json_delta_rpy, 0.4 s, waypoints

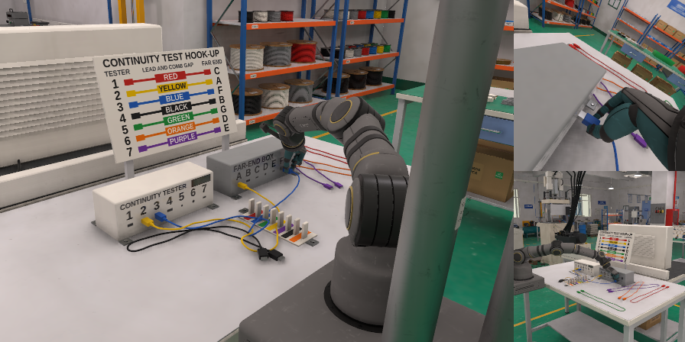R 572 -423 37, 29 2 -96, -2 -100 -3, 4, tips 13 26 104, 13 49 106, 6 38 52. Base. Camera -200 564 525, 63 -68 -37, -73 -68 3

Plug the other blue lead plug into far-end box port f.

{"arm": {"position": {"x": 6.8, "y": 0.9, "z": -0.1}, "rotation": {"roll": -0.1, "pitch": 0.0, "yaw": 0.0}, "grip": 0.00, "thumb": {"thumb_x": 4.0, "thumb_y": 28.3, "thumb_z": -12.0}, "index": {"index_x": 5.0, "index_y": -26.1, "index_z": -14.0}, "middle": {"middle_x": 0.0, "middle_y": 0.1, "middle_z": 0.0}}, "base": {"forward": 0.0, "left": -0.1, "turn_left": 0.0}}
